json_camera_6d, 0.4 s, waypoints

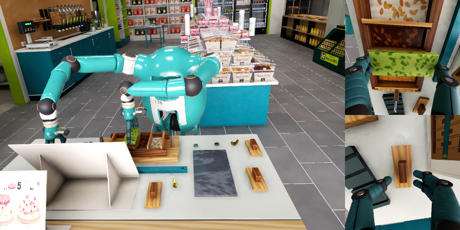R -532 180 1197, 4 92 39, -21 39 -90, 46, tips 0 -32 145, 12 31 147, -12 31 147. L -199 92 1272, 5 91 41, -5 41 -91, 126, tips 0 78 144, 12 -72 147, -12 -72 147. Base. Camera 696, -5 -91 -40
{"right": {"position": [-0.532, 0.180, 1.197], "rotation": [0.977, 0.044, -0.210, -0.210, 0.388, -0.897], "gripper": 0.046, "thumb": [0.000, -0.032, 0.145], "index": [0.012, 0.031, 0.147], "middle": [-0.012, 0.031, 0.147]}, "left": {"position": [-0.199, 0.092, 1.272], "rotation": [0.997, -0.025, -0.067, -0.051, 0.411, -0.910], "gripper": 0.126, "thumb": [0.000, 0.078, 0.144], "index": [0.012, -0.072, 0.147], "middle": [-0.012, -0.072, 0.147]}, "base": [0.000, 0.000, 0.000]}

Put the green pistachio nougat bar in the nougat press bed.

{"right": {"position": [-0.531, 0.180, 1.197], "rotation": [0.977, 0.044, -0.210, -0.210, 0.388, -0.897], "gripper": 0.046, "thumb": [0.000, -0.033, 0.145], "index": [0.012, 0.031, 0.147], "middle": [-0.012, 0.031, 0.147]}, "left": {"position": [-0.218, 0.101, 1.294], "rotation": [0.998, -0.014, -0.063, -0.051, 0.409, -0.911], "gripper": 0.118, "thumb": [0.000, 0.035, 0.152], "index": [0.012, -0.041, 0.153], "middle": [-0.012, -0.036, 0.153]}, "base": [0.000, 0.000, 0.000]}
